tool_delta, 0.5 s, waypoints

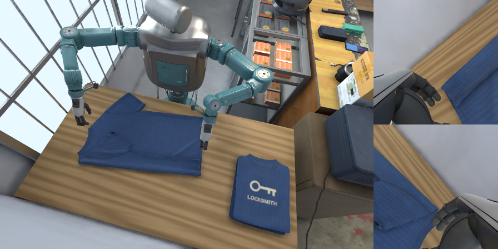R -480 885 525, 0 100 7, -8 7 -99, 44, tips 15 17 124, 21 77 126, 4 76 125. L 120 910 415, 0 100 3, 8 -3 100, 44, tips 15 -17 124, 21 -76 126, 4 -76 125. Base. Camera 1045, 4 87 49, 100 -4 0

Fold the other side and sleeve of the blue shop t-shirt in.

R574381536516500495500t500500500i500500499m500500500 L494581530493501496500t500500500i500499500m500500500 B499500500
